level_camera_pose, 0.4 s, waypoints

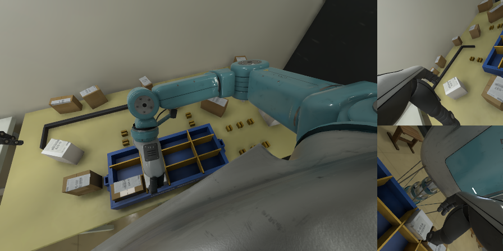R -108 461 119, -26 96 -9, 33 0 -94, 56, tips 15 11 125, 21 82 126, 4 82 125. L -482 388 128, 0 100 0, 2 0 -100, 96, tips 15 12 123, 21 -106 124, 4 -106 125. Base. Head -31 58. Camera 603, 0 85 53, 100 0 0
R473615280474596491533500406056t500500500i500500500m500500500 L380597282500600500502500400096t500500500i500500500m500500500 B500500500 E500500

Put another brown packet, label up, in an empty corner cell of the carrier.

Rt500499500 B498518478
